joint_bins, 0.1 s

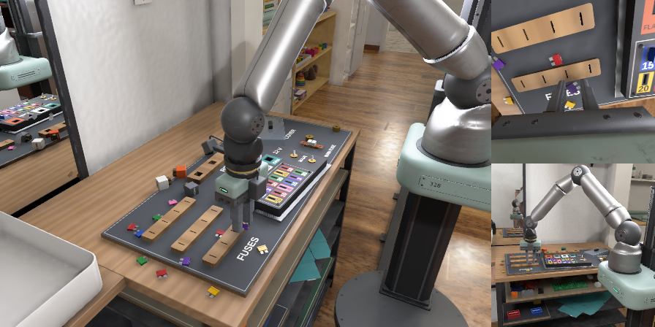R joints 64 45 28 103 -32 39 -99, 420 -355 46, 0 0 -100, -99 15 0, 23. Torso joints 481. Base. Camera 948 -71 521, -77 -41 -49, -47 88 0

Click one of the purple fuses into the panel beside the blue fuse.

126 126 125 135 130 123 138 48 128 128 128 128
